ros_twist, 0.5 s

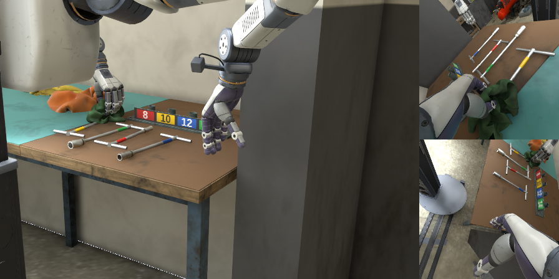R 286 -328 102, -13 -37 -92, 35 85 -39, 96, tips 15 -12 123, 21 106 124, 4 106 125, -13 107 122, -28 104 102. L 582 268 33, 0 1 -100, 28 96 1, 3, tips 20 -42 123, 21 -60 126, 4 -59 124, -12 -53 122, -28 -54 109. Camera -651 -815 439, 83 47 -29, 50 -87 3

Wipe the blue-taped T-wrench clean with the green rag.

right_twist: {linear: {x: -0.001, y: 0.000, z: 0.000}, angular: {x: 0.00, y: 0.00, z: 0.00}}
right_gripper: {position: 0.096}
right_thumb: {thumb_x: 0.000, thumb_y: 0.000, thumb_z: 0.000}
right_index: {index_x: 0.000, index_y: 0.000, index_z: 0.000}
right_middle: {middle_x: 0.000, middle_y: 0.000, middle_z: 0.000}
right_ring: {ring_x: 0.000, ring_y: 0.000, ring_z: 0.000}
right_little: {little_x: 0.000, little_y: 0.000, little_z: 0.000}
left_twist: {linear: {x: -0.072, y: -0.006, z: -0.005}, angular: {x: 0.00, y: 0.00, z: 0.00}}
left_gripper: {position: 0.000}
left_thumb: {thumb_x: 0.000, thumb_y: 0.000, thumb_z: 0.000}
left_index: {index_x: 0.000, index_y: 0.000, index_z: 0.000}
left_middle: {middle_x: 0.000, middle_y: 0.000, middle_z: 0.000}
left_ring: {ring_x: 0.000, ring_y: 0.000, ring_z: 0.000}
left_little: {little_x: 0.000, little_y: 0.000, little_z: 0.000}
